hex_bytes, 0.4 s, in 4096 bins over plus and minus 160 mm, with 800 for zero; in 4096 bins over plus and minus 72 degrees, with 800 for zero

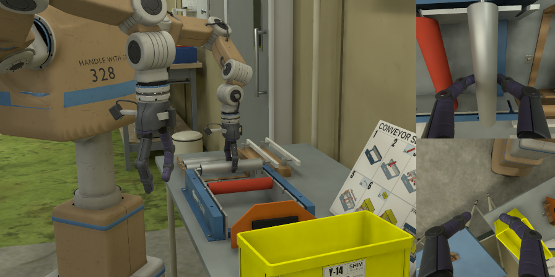R -102 317 964, 0 100 0, 38 0 93, 50, tips 0 -34 146, 0 33 146. L 60 523 1701, 0 100 0, -22 0 98, 31, tips 0 24 146, 0 -23 146. Base. Camera 613, -1 24 97, 100 3 0

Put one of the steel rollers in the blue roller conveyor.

8008008008008008009988008008008008008007FB809945800800800E0A8008008008007F380D800800800
